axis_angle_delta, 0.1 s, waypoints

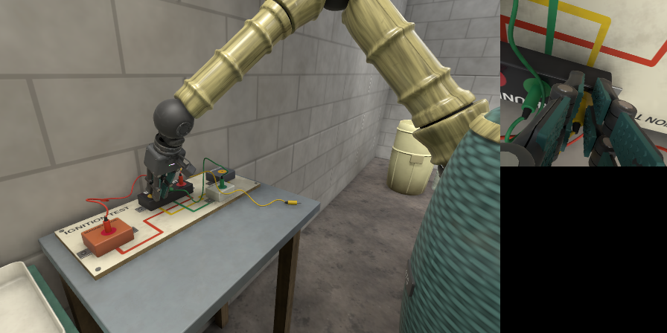R 801 -54 910, 44 -9 -89, 22 97 1, 12. Camera 316 399 1221, 39 -85 -36, -91 -42 2

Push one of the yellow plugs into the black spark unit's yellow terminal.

position: 0.2 0.1 -1.6; rotation: 0.26 0.96 -0.05 1.6; gripper: 0.0
